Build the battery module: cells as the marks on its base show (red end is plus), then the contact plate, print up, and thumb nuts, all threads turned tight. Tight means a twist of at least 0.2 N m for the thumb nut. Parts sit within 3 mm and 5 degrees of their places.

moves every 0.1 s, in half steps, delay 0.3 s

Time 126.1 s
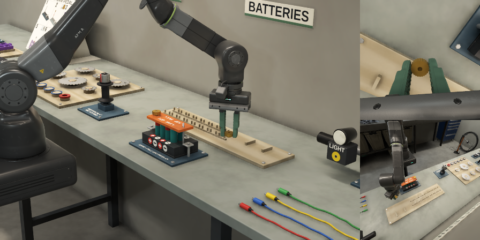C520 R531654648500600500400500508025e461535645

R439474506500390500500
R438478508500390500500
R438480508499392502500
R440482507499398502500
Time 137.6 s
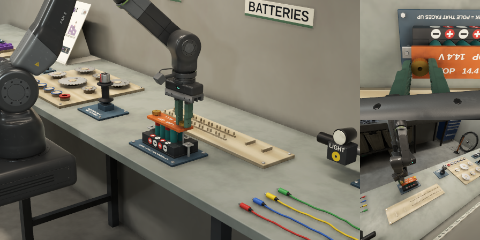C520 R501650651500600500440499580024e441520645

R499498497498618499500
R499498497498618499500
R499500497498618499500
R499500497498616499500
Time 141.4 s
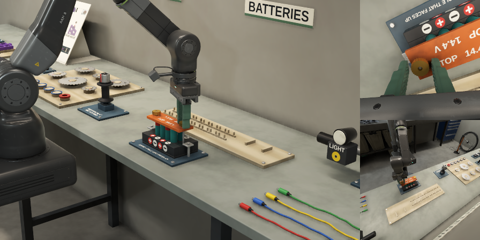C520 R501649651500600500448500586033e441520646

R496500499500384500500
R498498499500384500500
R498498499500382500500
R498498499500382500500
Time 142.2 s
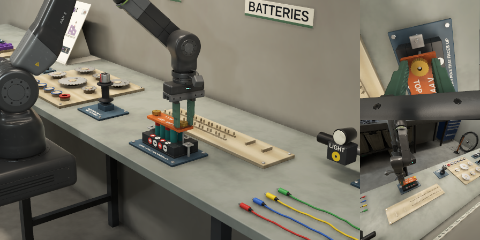C520 R501650651500600500420500440033e441520646

R497500501500408500500
R497498501500434500477
R498498499500464500500
hold
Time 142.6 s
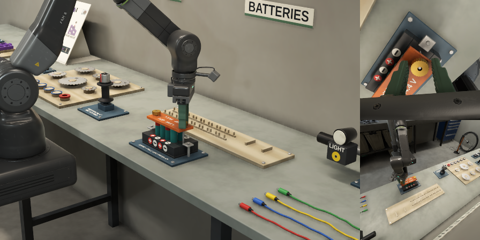C520 R501650651500600500492500400033e441520646

hold
hold
hold
hold
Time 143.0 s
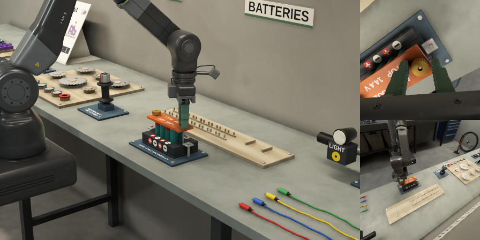C520 R501650651500600500515500401026e441520646

hold
R498498499501532498500
R498498499501568498500
R498498499500594500500
R498498499500608500500
R498498499500614500500
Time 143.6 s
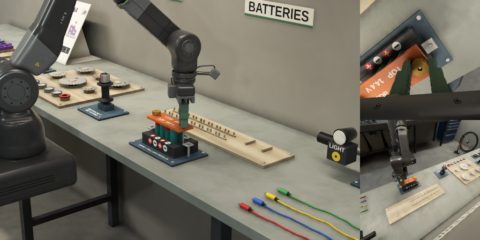C520 R501650651500600500505500400024e441520646

R498498499500616500500
R498498499498618499500
R498498499498618499500
R498498499500616500500
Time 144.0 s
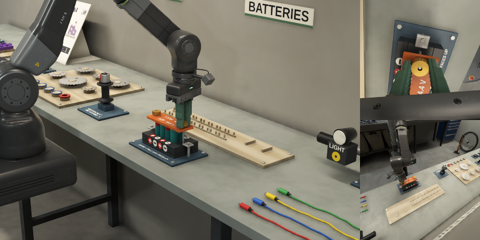C520 R501650651500600500433500426024e441520646

R498498499500616500500
R498498499500616500500
R498498499498618499500
R498498499498618499500
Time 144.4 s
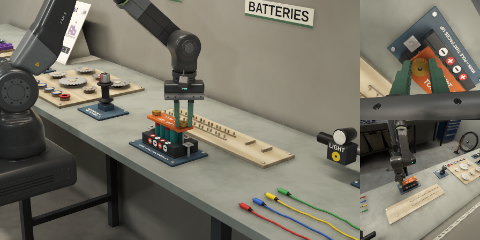C520 R501650651500600500400500505024e441520646

R498498499501616498500
R498498499501616498500
R498498499498616499500
R498498499498616499500
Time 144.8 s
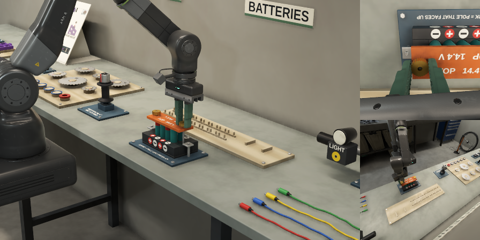C520 R501650651499600500441500581024e441521646

R498498499498618499500
R498498499498618499500
R498498499498616499500
R498498499498616499500
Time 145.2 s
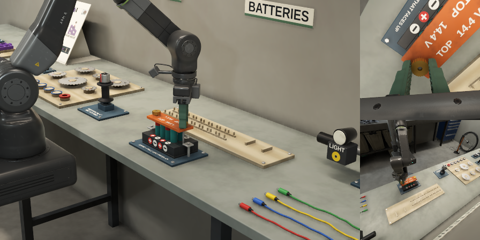C520 R501650651500600500525500597024e441521646

R498498499500616500500
R498498499501616498500
R498498499498618499500
R498498499498618499500
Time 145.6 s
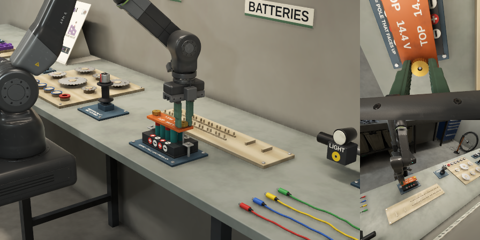C520 R501650651500600500595500531024e441521646

R498498499501612498500
R498498499501592498500
R498498499498566499510
R498498499498536499509
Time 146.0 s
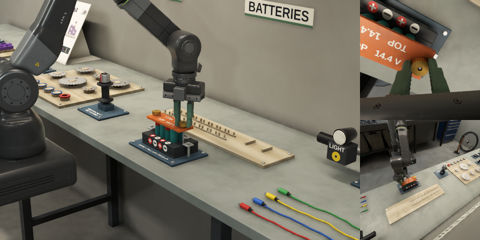C520 R501650651499600500584500446024e441521646

hold
hold
hold
hold
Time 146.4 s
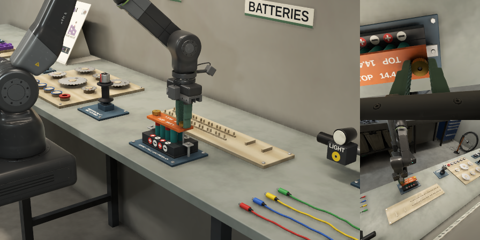C520 R501650651499600500555500417024e441521646

hold
hold
R497500501500470500500
R498500499500438500500
R496498499502414501500
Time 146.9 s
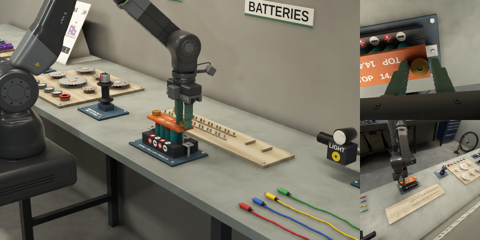C520 R501650651500600500555500416033e441521646

R496498499502398501500
R498498499500392500500
R498498499500392500500
R497498501500392500500
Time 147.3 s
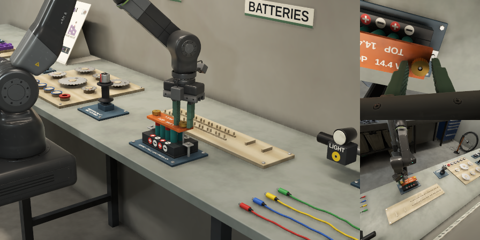C520 R501650651500600500589500454033e441521646

R498498499500392500500
R498498499500392500500
R498500499500392500500
R498500499500390500500
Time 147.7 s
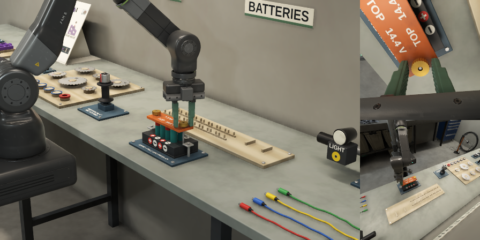C520 R501650651500600500594500534033e441520646

R498498499500390500500
R498498499499392502500
R497498501499392502500
R497498501500392500500
